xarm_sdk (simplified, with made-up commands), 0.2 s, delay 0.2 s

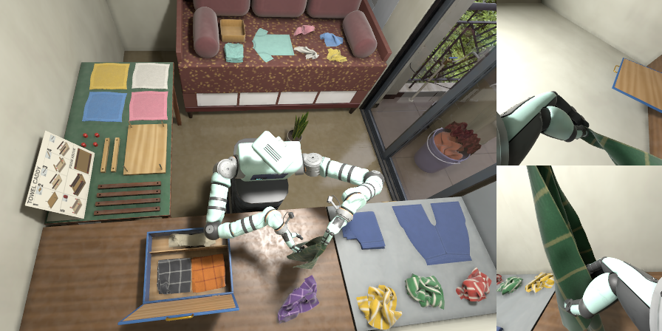R 493 104 295, 9 84 -53, 99 -11 0, 29, tips 13 19 104, 18 60 105, 4 60 105. L 535 120 531, 52 -32 -80, -54 60 -59, 0, tips 8 -33 105, 16 -40 105, 3 -40 106. Base. Camera 714 -291 1580, -44 13 -89, 10 99 9
right.set_servo_cartesian([492.8, 104.5, 295.3, 179.7, -57.9, 84.0])
right.set_gripper_position(301)
right.move_thumb(12.8, 18.7, 104.0)
right.move_index(17.7, 59.5, 105.1)
right.move_middle(3.5, 60.1, 105.1)
left.set_servo_cartesian([535.2, 120.0, 530.8, -143.5, 8.2, -132.2])
left.set_gripper_position(0)
left.move_thumb(8.1, -33.2, 104.5)
left.move_index(15.7, -39.8, 104.6)
left.move_middle(3.1, -39.6, 106.0)
base.move(0.0, 0.0, 0.0)

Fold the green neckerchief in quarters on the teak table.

right.set_servo_cartesian([493.0, 103.1, 281.5, 179.8, -57.9, 84.0])
right.set_gripper_position(304)
right.move_thumb(12.9, 18.4, 104.0)
right.move_index(17.7, 60.3, 105.1)
left.set_servo_cartesian([535.2, 119.7, 531.0, -143.5, 8.2, -132.3])
left.move_thumb(14.1, -51.4, 97.6)
left.move_index(16.0, -29.7, 99.6)
left.move_middle(4.1, -32.6, 102.1)
base.move(0.0, 0.1, 0.0)
